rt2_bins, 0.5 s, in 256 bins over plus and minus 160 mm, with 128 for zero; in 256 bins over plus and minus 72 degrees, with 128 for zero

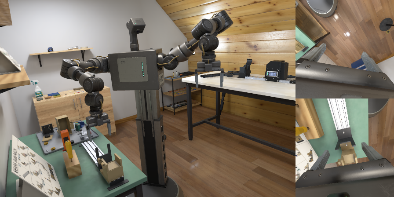R 555 -53 1052, 0 0 -100, -77 64 0, 100. L 354 514 1281, 0 0 -100, 0 100 0, 110. Base. Camera 1433 560 1527, -91 -33 -27, -31 95 -9

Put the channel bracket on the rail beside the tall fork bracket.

0 73 53 132 128 128 129 24 128 128 128 128 128 128 0 128 128 128
